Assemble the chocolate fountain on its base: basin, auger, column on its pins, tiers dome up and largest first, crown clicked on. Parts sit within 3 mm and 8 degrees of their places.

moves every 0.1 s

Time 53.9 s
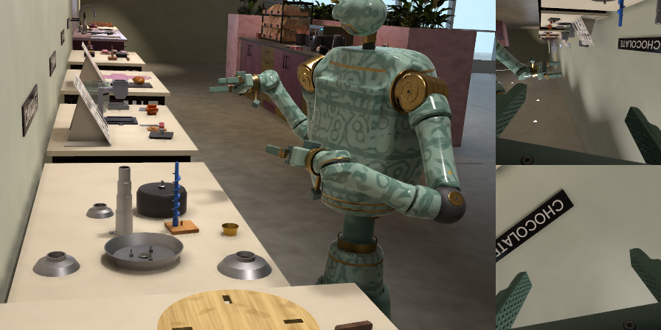C513 R472560817406506465530462412110e569605809 L530582659452506587414477454110e626600613

hold
R499498495498498500500 L501499500502500499500
R498496488496494500496 L503497500504500499500
R496493476491488499500 L505495500509500497500
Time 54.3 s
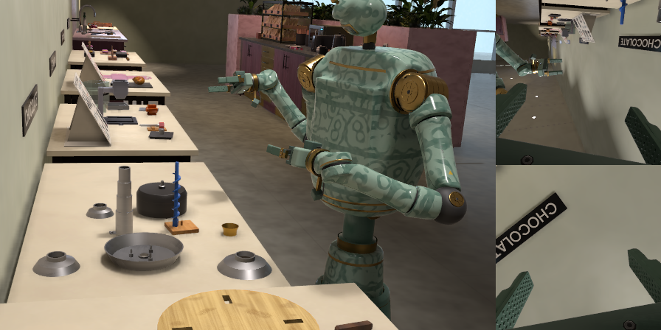C513 R471559813409505459535458416106e568605809 L531581659452503588414480453110e627600614

R494489462486481498496 L508492499514501495497
R495483450482475496500 L510489497519501494500
R500478443480470494496 L511486495522501493500
R506476443480467493500e464497502 L511485493524501492500
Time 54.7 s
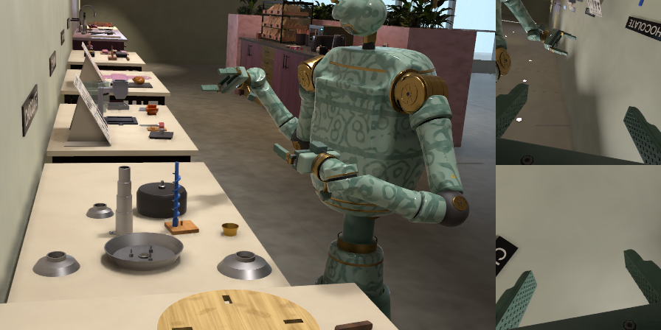C513 R470551791432494427559436451098e557605811 L535576657452482586412503452107e631603619

R512475447481465491495e463497500 L511485490524501492497
R517475452483465488500e465495500 L509485487524501493500
R521475457484465486496 L508485484525500493500
R523475463486466484500 L507485481525500493500
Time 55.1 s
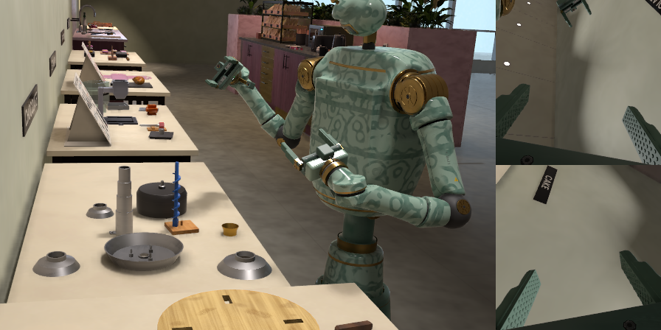C513 R477540770476480405557418502089e542603811 L539570651449457575414531459104e635607627

R524476469489466482496 L505486479524500493497
R523477474491467480500 L504488477524500493500
R522478479493468478496 L502489474524500493500
R520479483495469476500 L501490472524500493500
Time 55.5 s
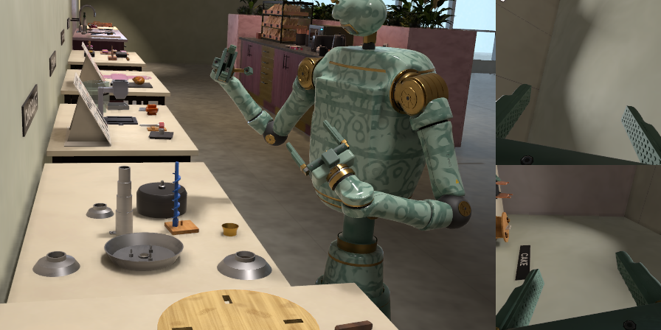C513 R487530759516469406519408534081e530599810 L541564640444439556418552475101e638610635

R518480485496470474496e480497489 L500492470524499493497
R514481487498471473500e483499488 L498494468525499492500
R510482488500472472496 L496496467524499491500
R505484488502474470500 L494498467523499490500
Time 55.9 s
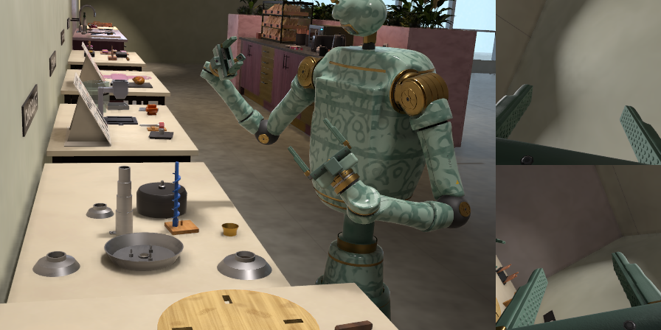C513 R492522753539455420464412532073e523598806 L539562626435431532426568497098e640611640

R501486488503475469495 L493500467523499490500
R498488487504476468500 L490504468523499489500
R494490485505478467496 L487507469522499487496
R490493482506479467500 L485509470521499486500
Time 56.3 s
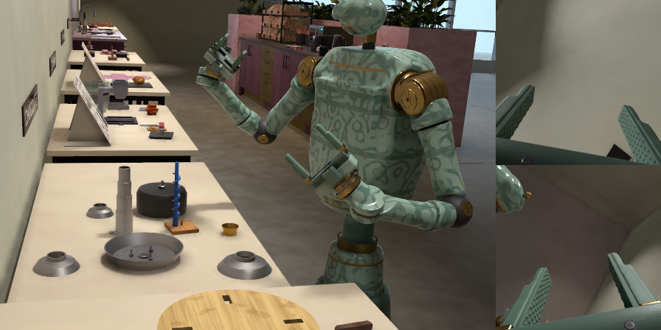C513 R490517747540440431420441506064e521598804 L535564612423437508440577522094e641611640

R486496479507480466496e500501499 L484511472520499485500
R483500477508482465500e502501500 L483514475519499484500
R480504475508483464496 L483516478517499483497
R478509473508485464500 L484516480515498483500
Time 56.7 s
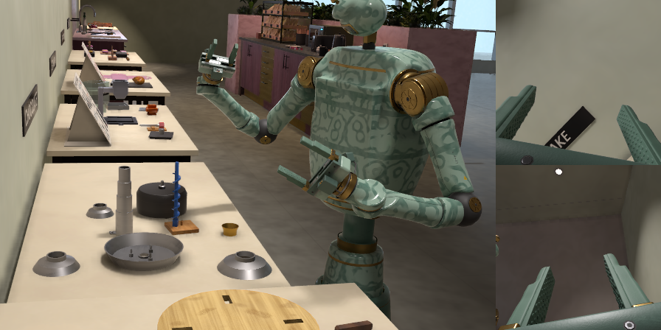C513 R482518736523430433403491476056e521598804 L527571601410457493458580543091e643607632

R476514471508487463496 L485516480515497483500
R474520469508489462500 L486517481514496483500
R472527467508491462496 L488517481513496483497
R471534467508493462500 L490515481513495484500
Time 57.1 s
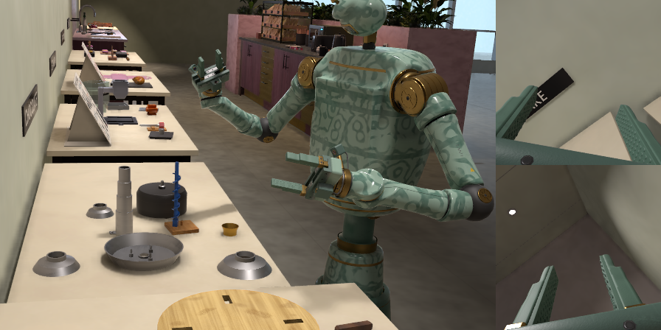C513 R471528722495432426420547463048e522596807 L521578592403483481475577559088e645599619

R470540467509495461495 L492514480514493485500
R470546468510498461500 L493511480514492486500
R471552470510501462496 L494508481514492487497
R473558472510504464500 L496506481515491488500
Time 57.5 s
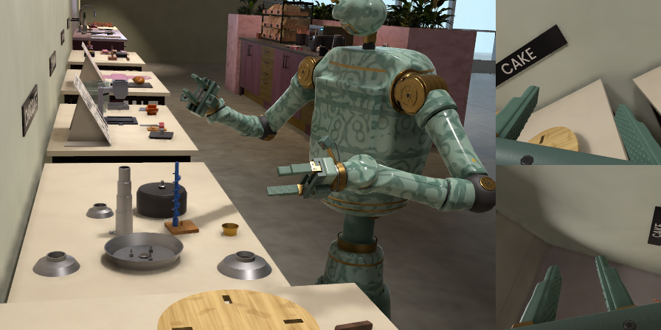C513 R458550708463455419461587470039e521595809 L518583584405508469482567572085e643590608

R476561474511507466496 L497504481516490489500
R479563478513509469500 L498501483516490491500
R482565481515510471496e491500491 L498500485517489492497
R486567483516511473500e490501487 L499499486518488493500
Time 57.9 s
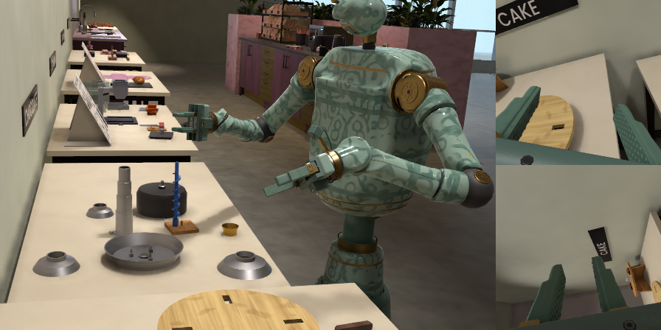C513 R449578699440494420503599490031e519596805 L517583577413529460477549584082e636585602

R489568485518512476496 L500499488518488494500
R494567486521512478500 L502500489518487495500
R499565488524512480496 L503500490518486496500
R504560490527511484500e492510463 L503500492518486496500
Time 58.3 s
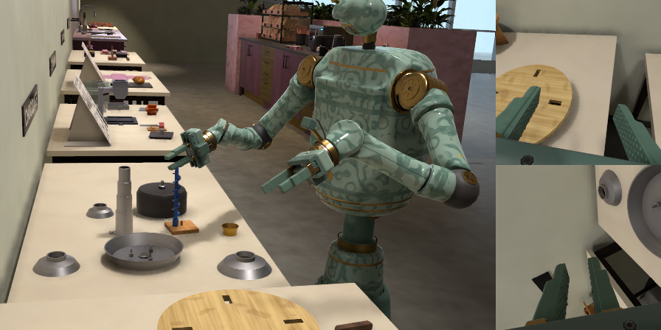C513 R448607693432538438535592518023e516600793 L518583572425547454463526589082e627585600

R507553493530510487495e493509460 L504500494518486496496
R510543495532508490500e495508455 L505499495517485496500
R513533496533506492497e498506452 L505499496516484496500
R513521498532504495500e500504453 L506498497514485496500
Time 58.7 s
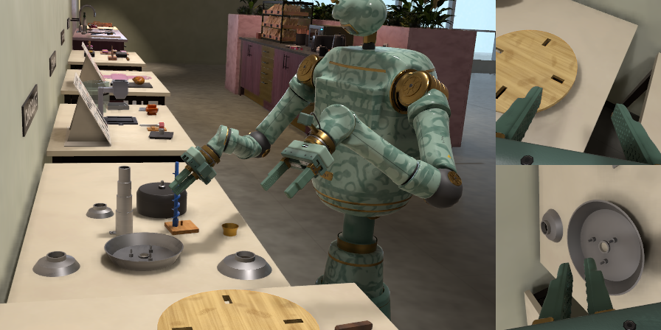C513 R452625690434569471550569552015e514603775 L519583570438563453444507583078e617585599

R512511500530503498500e502502457 L506496497511487496500
R510504500523501499500 L504496498508490497500
R507500500515500499500 L503497499505493498500
R504499501509500500500
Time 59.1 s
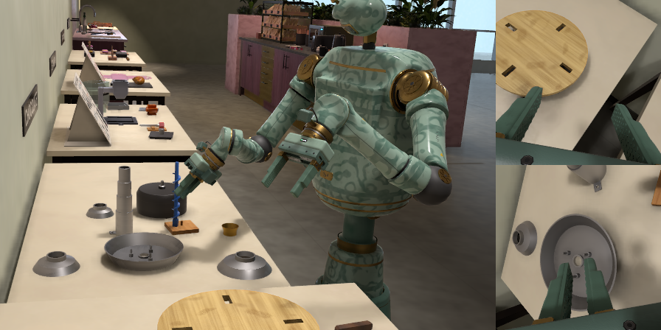C513 R456626690435576494551550570015e515604760 L521582569447570453434500575078e611584599

L501499501501499500500
hold
hold
L500500500
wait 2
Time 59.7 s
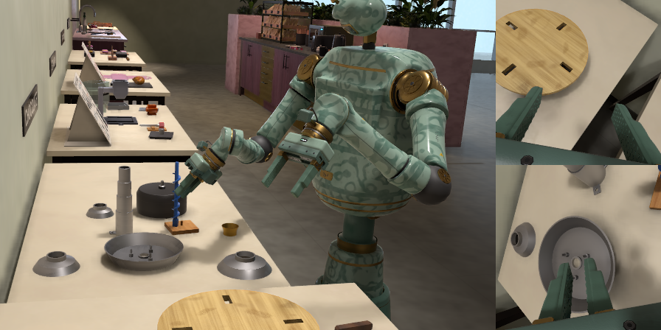C513 R456626690434575495551549571015e515604759 L521582569447571453433500575078e610584599

R500502501
R500505501e499505500 L500499501e499501497
R501508500e499510499 Le497504495
R500511500e499514499 L500498500e495507495
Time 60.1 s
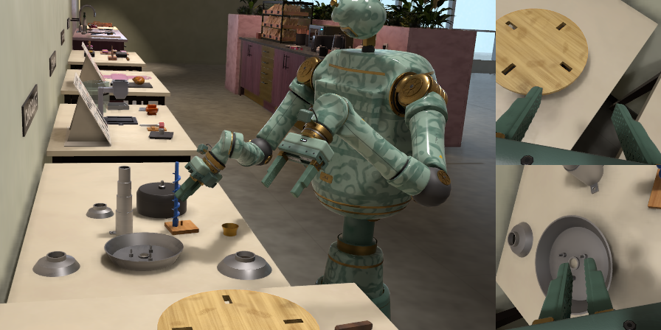C513 R456629690434575495551549571015e515606759 L521582569447571453433500575078e610584598

R500513500e499515499 Le494508495
R500516500e499518499 Le493508494
R500518500e499520499 Le493509493
R500519500e499522499 Le492510493
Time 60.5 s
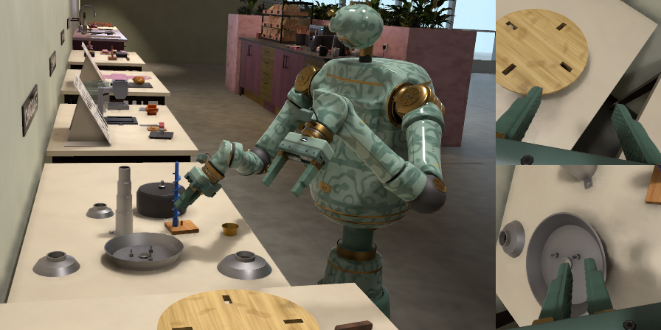C513 R456637690434575495551549571015e514614759 L521582569447571453433500575078e607588595

R500519500e499522499 Le491510493
R501520501e499522499 Le491509492
R501520501e499522499 Le492508492
R500519501e499522499 Le492508492
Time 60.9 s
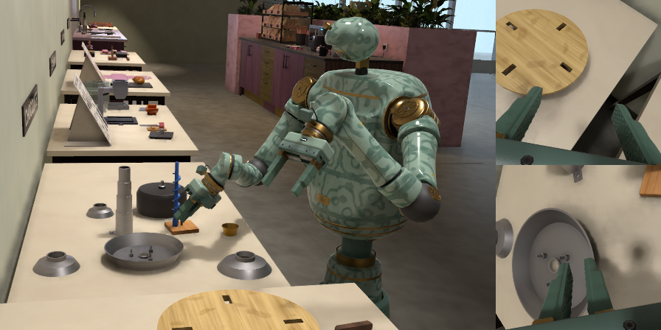C513 R456646690434575495551549571015e514624759 L521582569447571453433500575078e603592592

R500517500e498521498 L500500500e493507492
R501515500e499519498 Le494506493
R500513500e499516498 Le495504494
R500510500e499512499 Le496503495
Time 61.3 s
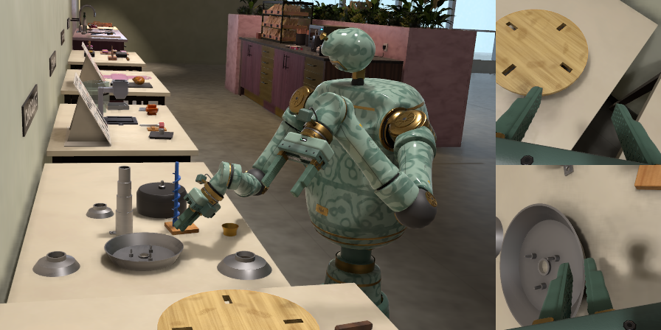C513 R456652690435575495551549571015e514632759 L521582569447571453433500575078e601595589

R500507500e499509499 L500501501
R501504501e500505500
L501500500
hold
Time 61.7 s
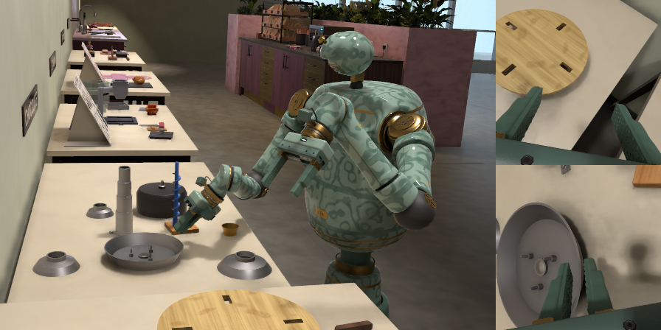C513 R456654690434575495551549571015e513635759 L521582569447571453433500575078e600596588

R500500500
hold
hold
R497505500
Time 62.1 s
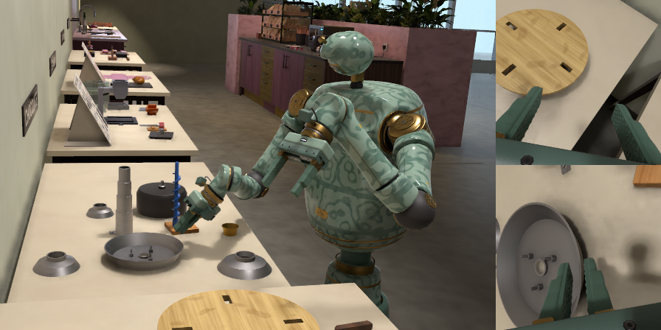C513 R456654690434575495551549571015e513635758 L521582569447571453433500575078e600596588

R493510499
R490512499
R490513499
R490513500
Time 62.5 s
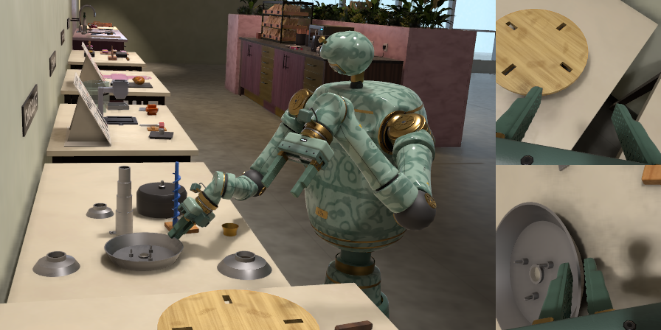C513 R452660689434575495551549571015e511634759 L521582569447571453433500575078e600596588

R490511500
R491510499
R493508499
R496504500
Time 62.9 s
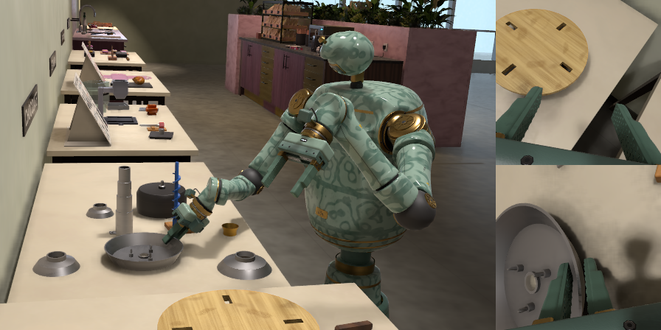C513 R448664689434575495551549571015e510632759 L521582569447571453433500575078e600596588

R499501501
hold
R501500500499501499485
hold
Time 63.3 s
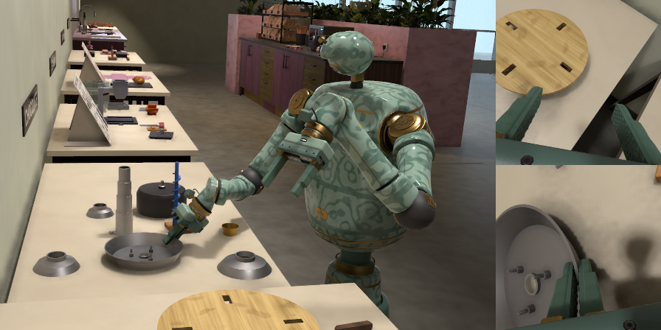C513 R448664689435576495552549570005e510632759 L521582569447571453433500575078e600596588

R501500500500500500500
hold
hold
hold
R501494500499500501500e497499503
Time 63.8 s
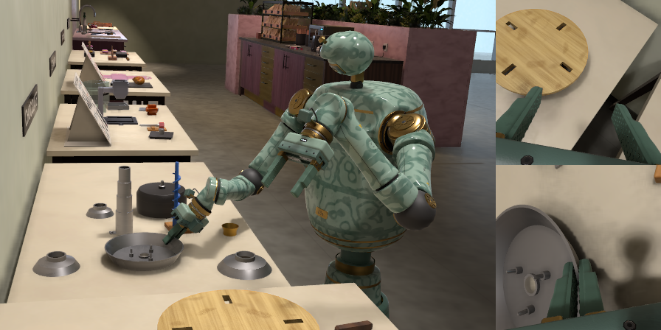C513 R448664689435576496552548570005e510632758 L521582569447571453433500575078e600596588

R500486500498501501500
R497471500497501501500
R495459499
R489451499497499502500e489491494
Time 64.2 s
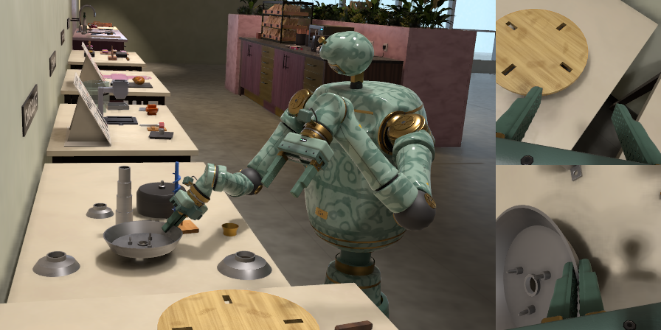C513 R446652689437577496553548570005e508631756 L521582569447571453433500575078e600596588

R480450499497498503500e483486494
R471451500498498503500e479482493
R468455500498498502500e478479493
R467455501497497502500e477476495
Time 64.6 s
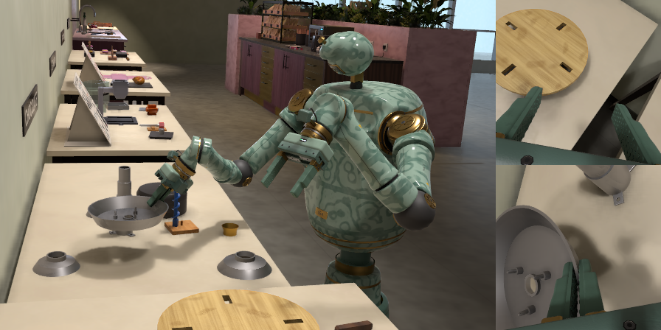C513 R434633689437578493551548572005e500623752 L521582569447571453433500575078e600596588

R467456502497497503500e478475497
R467457503498497503500e479474497
R467457504498497503500e479472498
R467457507497497502500
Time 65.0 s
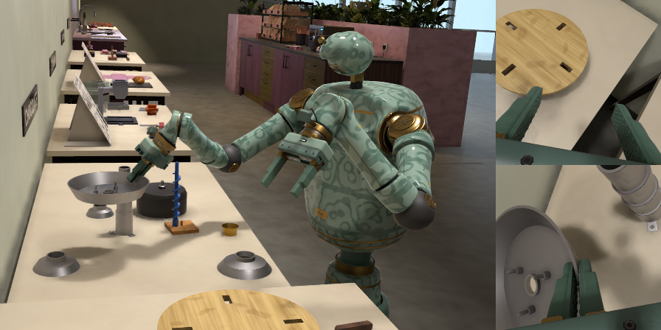C513 R419615690437577489546548575005e490611749 L521582569447571453433500575078e600596588

R467457510497497502500
R468458513498497503500
R468459516498497503500
R469461521497497502500
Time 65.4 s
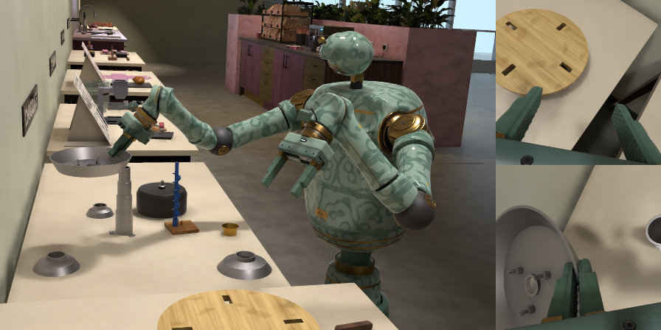C513 R404599697438577486542548577005e482597748 L521582569447571453433500575078e600596588

R470463525497496502500
R472467531498496503500
R475471537498497503500
R479477542498497502500
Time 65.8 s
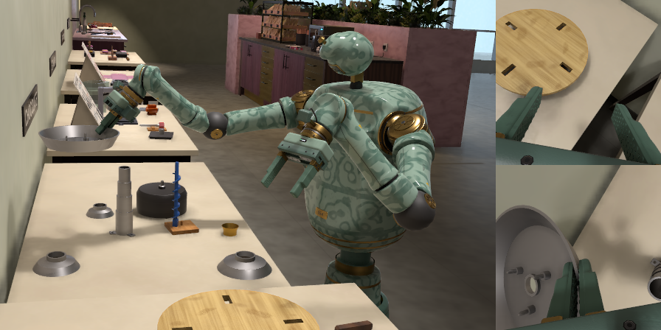C513 R392586711439577481537548580005e478585753 L521582569447571453433500575078e600596588

R483482545498497502500e495489529
R487488549498497502500
R492494551497498502500
R497499552497498501500
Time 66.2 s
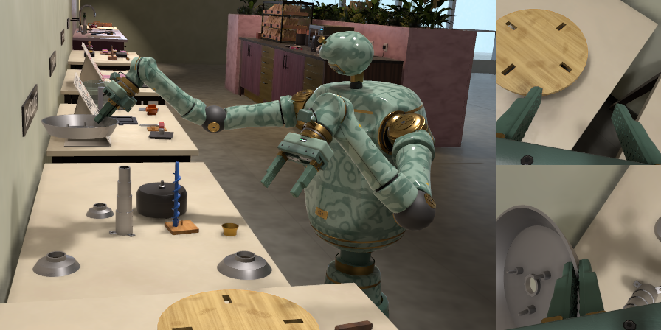C513 R387583733439576477532549581005e476582766 L521582569447571453434500575078e600596588

R502502551498497501500
R507506550498497501500
R512510548498498501500
R517513547498498501500
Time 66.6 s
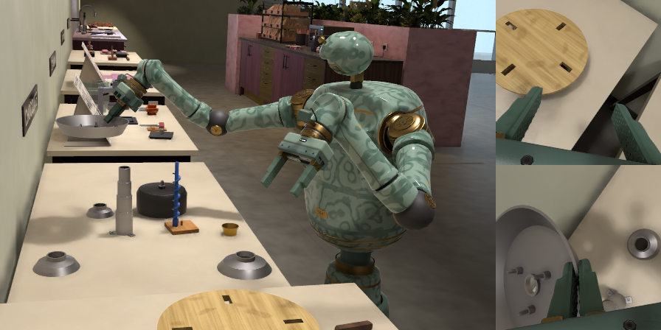C513 R390588754441576474527549583005e479587782 L521582569447571453434500575078e600596588

R521516544498497501500
R525519541498497501500
R528521538498497500500
R531523536499497500500
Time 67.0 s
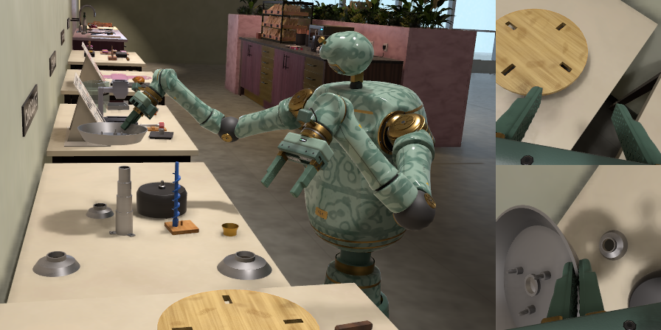C513 R401597772442576470522550584005e489596800 L521582569447571453434500575078e600596588

R532523533499498500500
R534524531499498500500e535522528
R535525529498497500500e535526520
R536527527498498500500e536529514 L501500500
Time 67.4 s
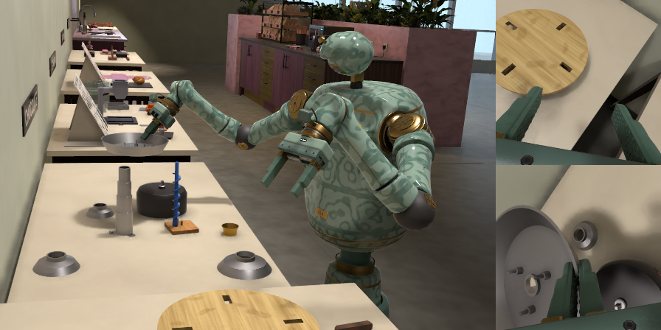C513 R416608785444576467517549585005e504606813 L521582569447571453434500575078e600596588

R537528526498498500500e537529509
R536529525498498500500e537529504
R534529522498499500500e535528499
R527529516498499500500e528525494
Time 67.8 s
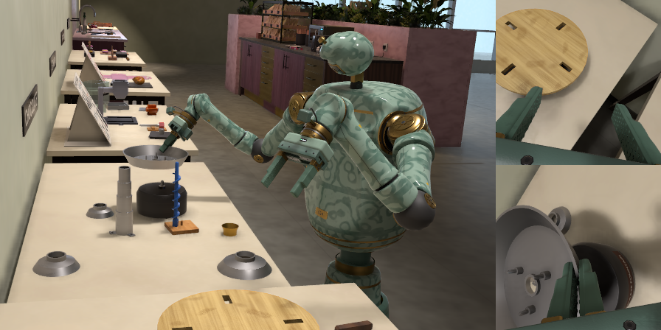C513 R430621795445576465513549586005e520618815 L521582569447571453434500575078e600596588

R518527510
R510522505
R505515502
R503507500
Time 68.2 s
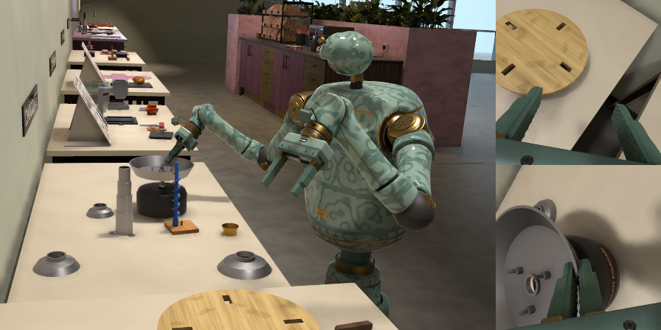C513 R434630797445576465513549586005e527624812 L521582569447571453433500575078e600596588

hold
hold
R501497499497500500500
hold
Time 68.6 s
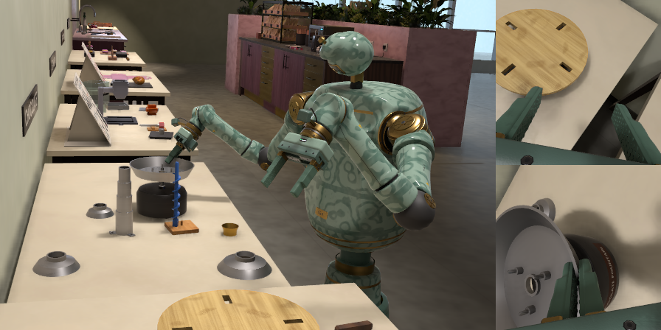C513 R434631797446576465513549586005e527624812 L521582569447571453433500575078e600596588

R501498500
R501501500497500500500
R501504499
R501507498497499500500
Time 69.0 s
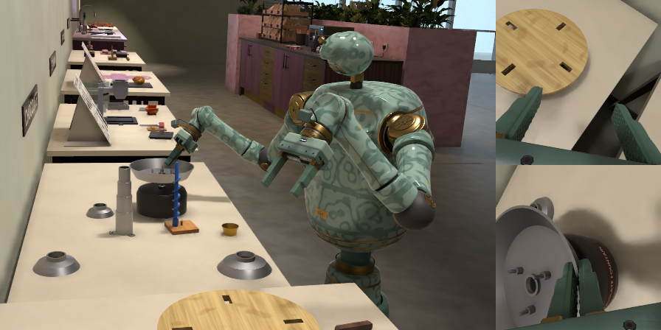C513 R434633797446576464514550586005e527625812 L521582569447571453433500575078e600596588

R502509499
R502511499
R501512500
R501511500e501506492
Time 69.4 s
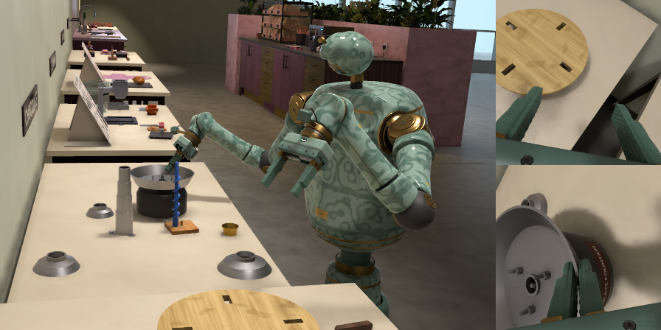C513 R434639797447576464513550586005e528627809 L521582569447571453433500575078e600596588

R501508499e501505493
R501506499e501504494
R502506500
R501505500498500501500
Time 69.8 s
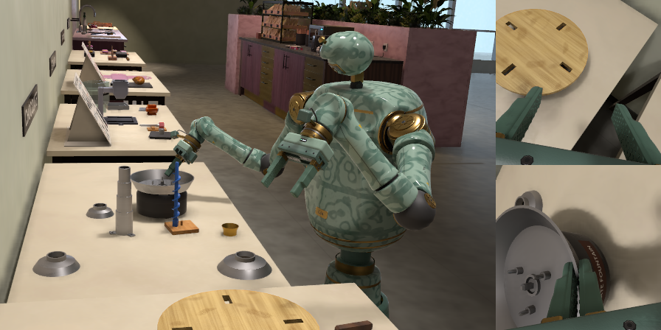C513 R434643797447576463513550586005e529629807 L521582569447571453433500575078e600596588

R501503500
R501500500498500501500
hold
hold
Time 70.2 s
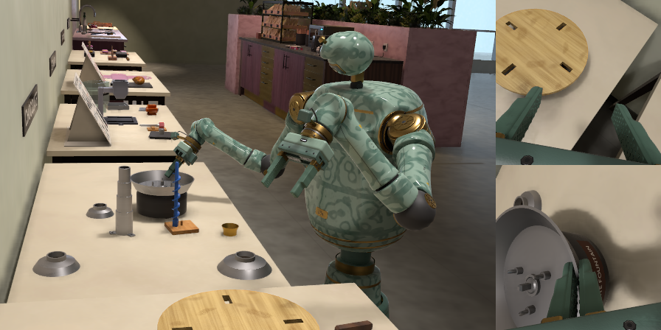C513 R434643797446576463512550586005e530630806 L521582569447571453433500575078e600596588

R500501500501500500520
R500500500
hold
R501498500
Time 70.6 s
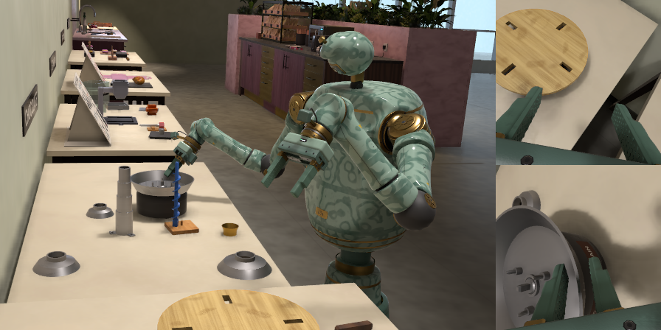C513 R434643797446576464513549586025e529630806 L521582569447571453433500575078e600596588

R504495502
R508489504
R514481509
R519474510500499501504
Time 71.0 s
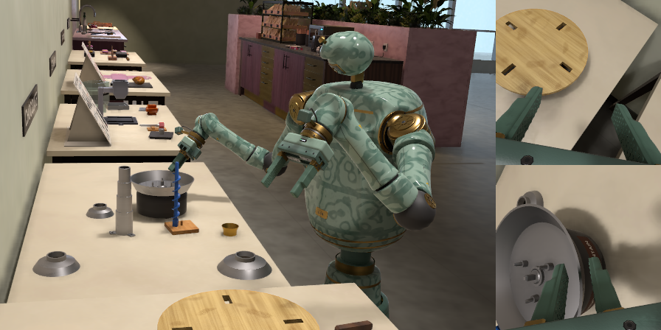C513 R438637800446576464512549586025e532628810 L521582569447571453433500575078e600596588

R518474503501496502500e509493513
R515477492503493503500e505496508
R510482479504490504500e502498503
R507486469505487506503e499500500
